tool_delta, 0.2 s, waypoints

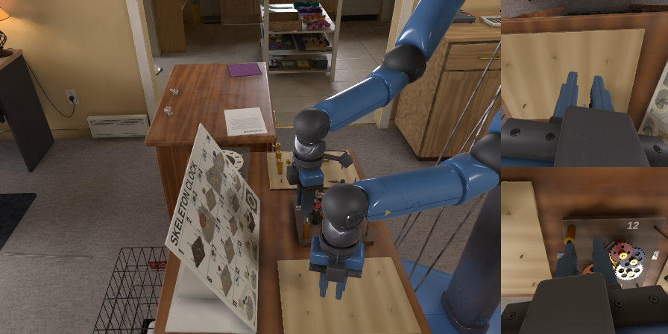R 119 640 733, 0 100 0, -19 0 98, 23. L 147 661 497, 0 100 0, -98 0 20, 20. Base. Camera 752, -1 58 81, 100 2 0

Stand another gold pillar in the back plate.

R499554501500499509503 L500500500 B500500500
